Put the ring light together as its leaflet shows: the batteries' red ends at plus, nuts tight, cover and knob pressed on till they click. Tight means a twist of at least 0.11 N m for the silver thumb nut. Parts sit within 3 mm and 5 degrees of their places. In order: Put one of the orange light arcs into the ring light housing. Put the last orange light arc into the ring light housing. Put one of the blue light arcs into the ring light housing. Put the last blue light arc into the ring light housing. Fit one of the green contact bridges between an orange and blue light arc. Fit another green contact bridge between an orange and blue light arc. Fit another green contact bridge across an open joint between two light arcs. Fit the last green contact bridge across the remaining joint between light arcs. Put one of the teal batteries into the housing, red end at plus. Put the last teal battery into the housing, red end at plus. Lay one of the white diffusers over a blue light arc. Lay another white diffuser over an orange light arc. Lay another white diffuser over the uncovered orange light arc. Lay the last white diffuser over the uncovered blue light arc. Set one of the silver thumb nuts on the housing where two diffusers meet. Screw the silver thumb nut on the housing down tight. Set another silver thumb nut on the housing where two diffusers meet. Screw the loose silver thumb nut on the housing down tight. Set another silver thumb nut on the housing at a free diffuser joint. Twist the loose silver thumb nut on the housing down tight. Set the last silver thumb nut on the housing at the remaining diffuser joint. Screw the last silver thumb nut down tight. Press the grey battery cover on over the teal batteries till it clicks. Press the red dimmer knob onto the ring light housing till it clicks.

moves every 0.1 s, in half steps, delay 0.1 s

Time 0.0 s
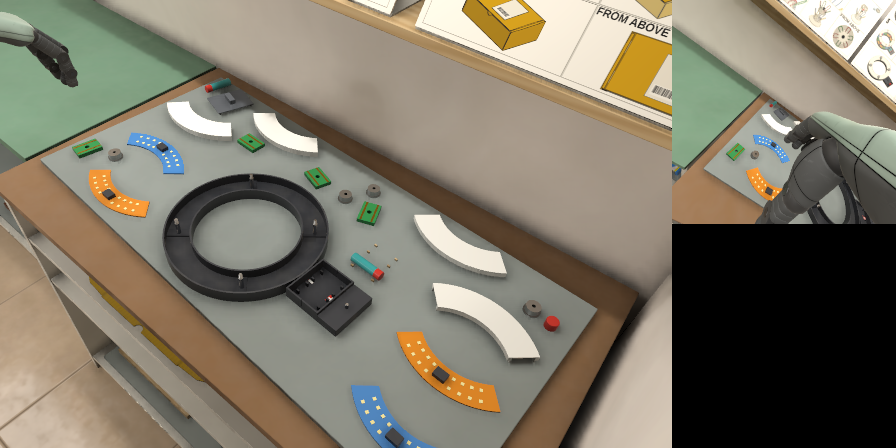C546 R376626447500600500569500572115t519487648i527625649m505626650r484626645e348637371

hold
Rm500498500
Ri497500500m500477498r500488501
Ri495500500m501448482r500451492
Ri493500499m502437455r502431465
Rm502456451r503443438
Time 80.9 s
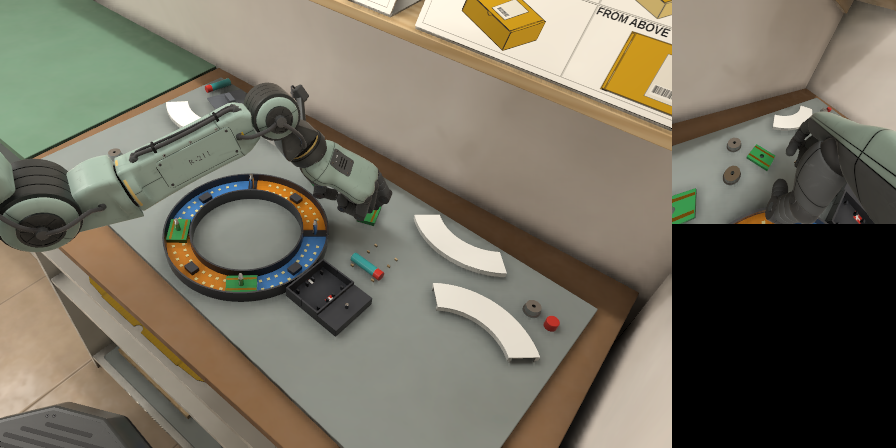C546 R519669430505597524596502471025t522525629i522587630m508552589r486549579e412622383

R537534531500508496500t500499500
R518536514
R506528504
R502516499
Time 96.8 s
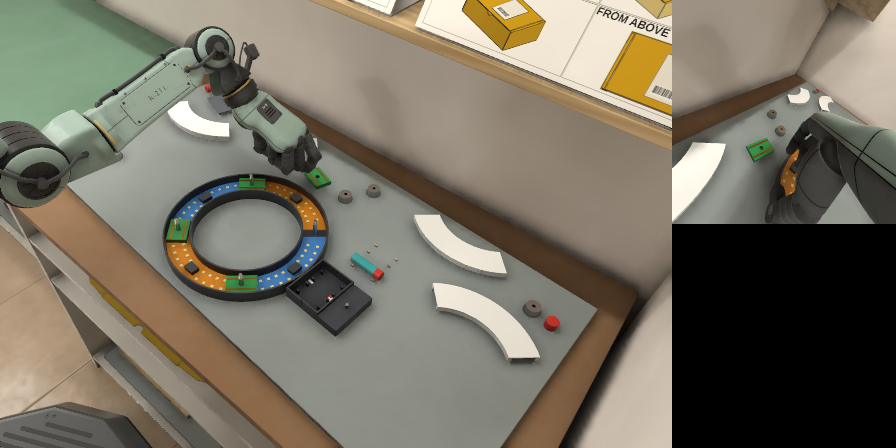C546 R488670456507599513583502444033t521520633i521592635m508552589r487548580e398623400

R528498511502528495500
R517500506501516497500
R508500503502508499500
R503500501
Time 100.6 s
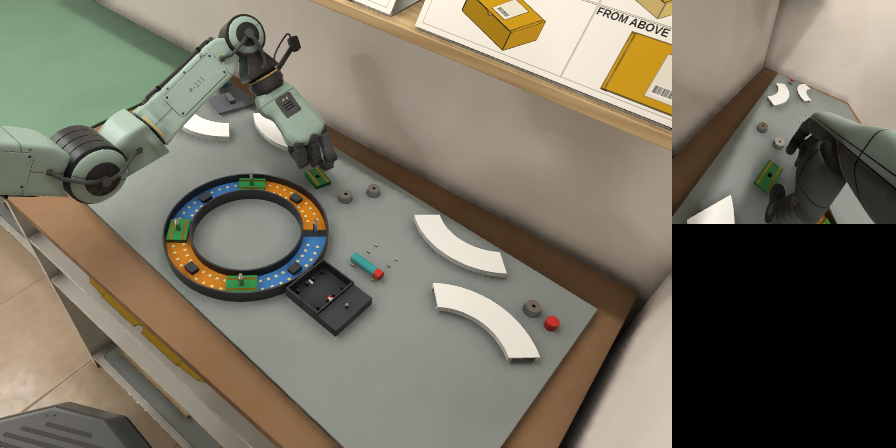C546 R500670460518597513557500418033t521520633i521592635m508552589r487548580e411635414

R518532508503518497500
R508530503501508497500
R502522499
R500510500
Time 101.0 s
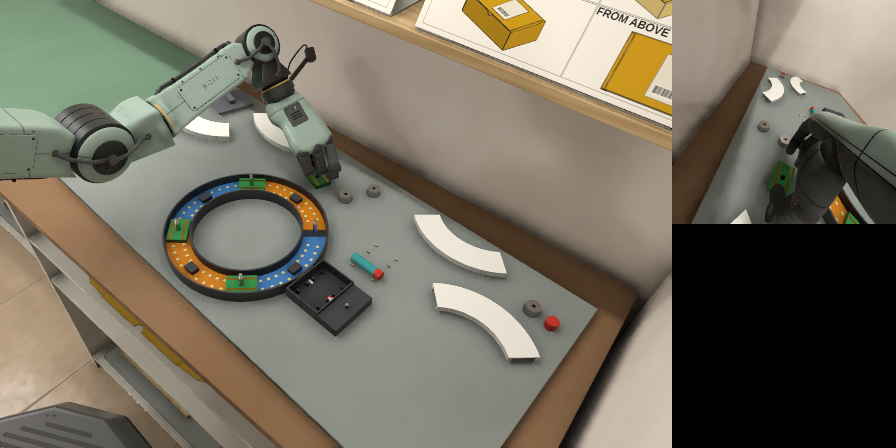C546 R502676461521597512550500413033t521520633i521592635m508552589r487548580e413630417

R500506500
hold
R500500500500502500500
hold
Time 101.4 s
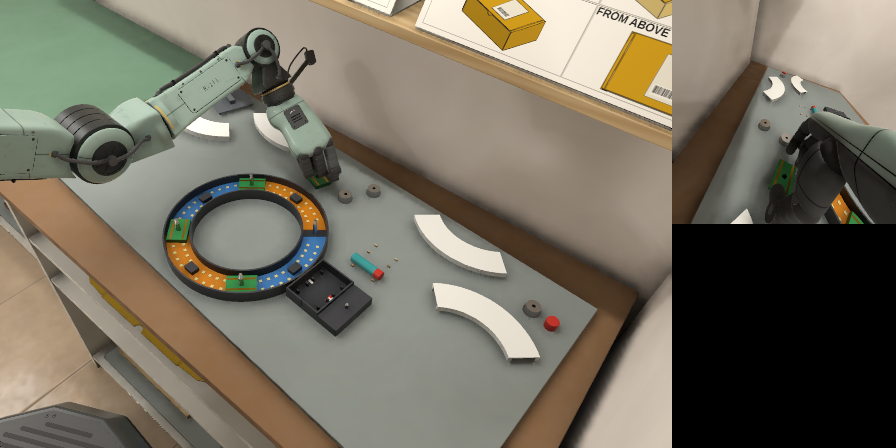C546 R503677461521597512550500413033t521520633i521592635m508552589r487548580e413631417

hold
hold
R499508498
R499518498
R500528500
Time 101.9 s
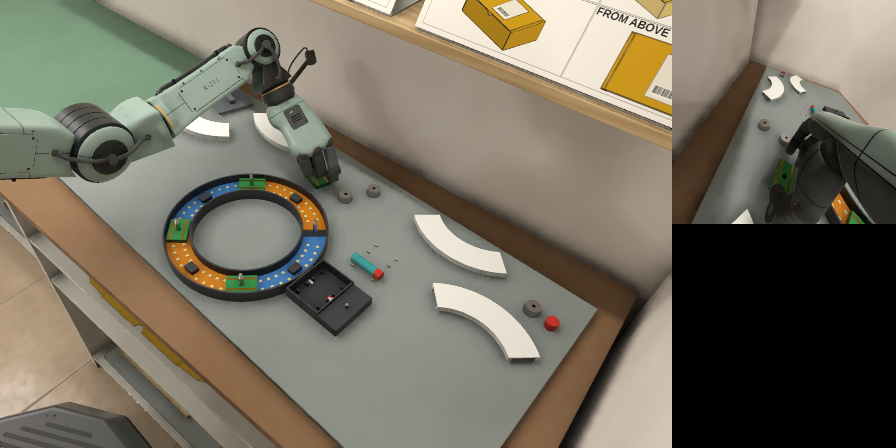C546 R502678461521597512549500413033t521520633i521592635m508552589r487548580e413631417

R500530500
R498522501
R498512501
hold
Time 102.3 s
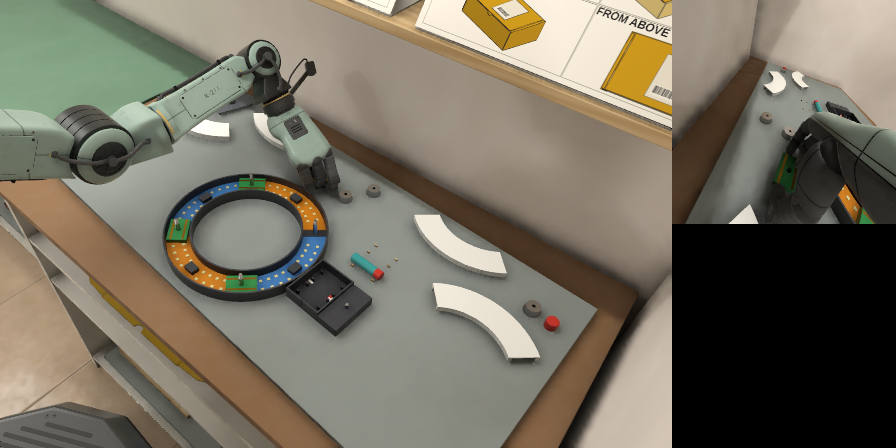C546 R502683461521597512549500413033t521520633i521593635m508552589r487548580e413631416

Rt499499501
hold
hold
Rt501503496i501497496
Rt501505496i501495496
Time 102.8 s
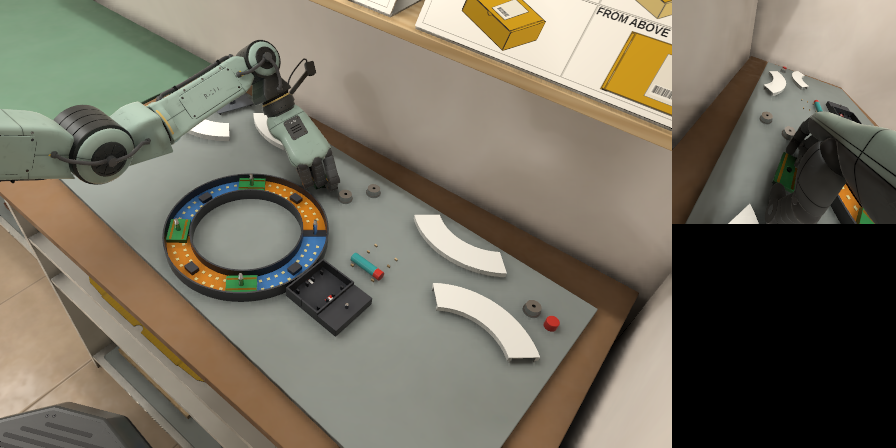C546 R502683461521597512549500413033t521520633i521592635m508552589r487548580e413631416

hold
Rt499500502i500499501
Rt499503502i501495500m500500497r500500498
Rt499507500i501491498m500500496r500500496
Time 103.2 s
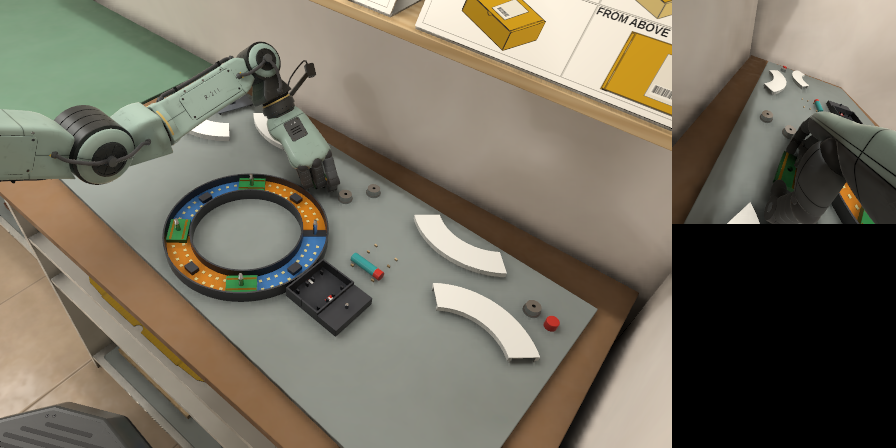C546 R502684461521597512549500413029t522523630i522590632m508552589r487548580e413631416

R500498500t500508499m500500496
R500490500t500508498i501492497m500500496r500500496
R499468498500498500500m500500496r500500497
R501440497500494500500m500500496r500500497
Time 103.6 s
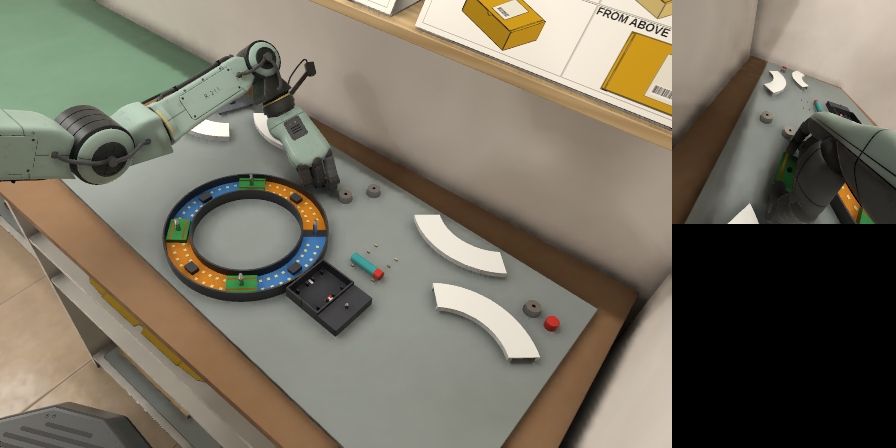C546 R502682461521597512549500413028t522523631i522588631m508553584r487548574e413631416

R504434494500484500500t501509497m500500496r500501497
R507446489500472500500
R508468482500462500500m500500497r500501497
R511486479500454500500
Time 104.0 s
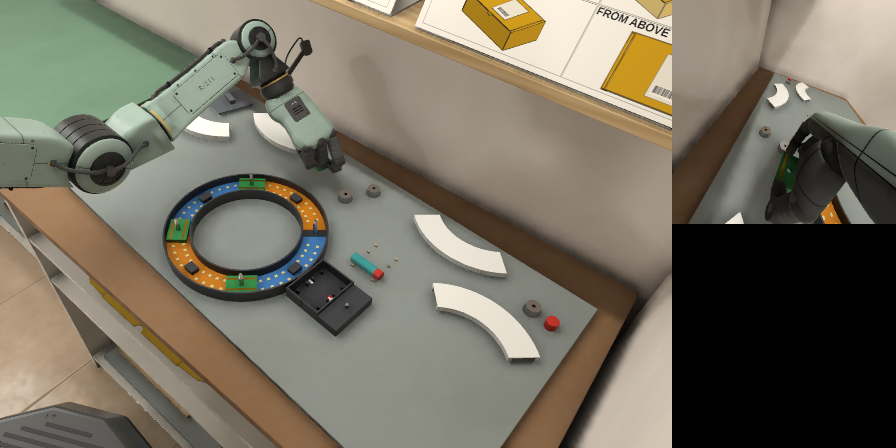C546 R503669460519597515563500422027t522524631i522589631m508553579r487549571e412638411

R511498479500450500500t500508498m500501497r500501497
R511502479500450500500
R509500477500450500500
R509500477502450499500r500501499
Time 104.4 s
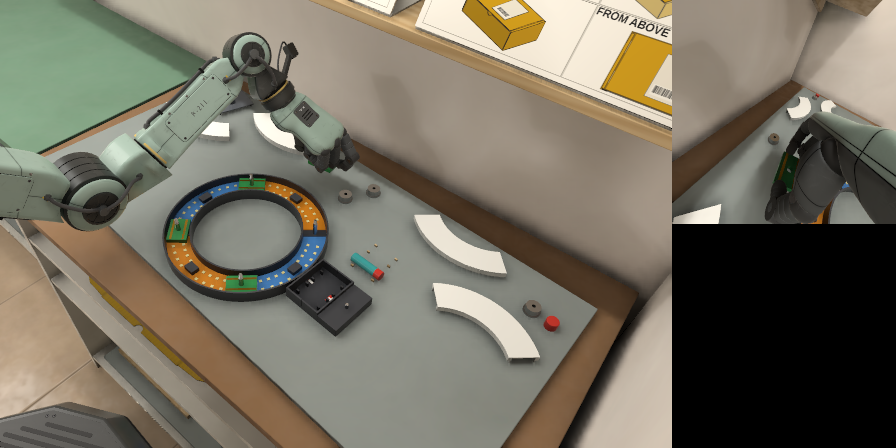C546 R505669455511597521587500451028t522524631i522589631m508554576r486550568e410648401

R508500476502450499500
R508500476502450499500
R506500476502450499500
R505500474500450500500
